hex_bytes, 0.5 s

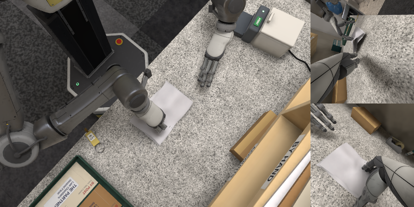R -29 910 179, -24 95 19, 76 31 -58, 104, tips 9 -10 133, 25 111 135, 6 112 136, -11 113 131. L 241 915 369, 41 87 -27, 63 -6 77, 38, tips 31 -105 101, 28 -152 108, 5 -165 110, -19 -157 105. Camera 953, -1 97 23, 100 1 0

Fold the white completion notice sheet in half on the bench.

80781985F800800800000800800800800800800800800800800800800800800800800800800A28800800800800800800800800800800800800
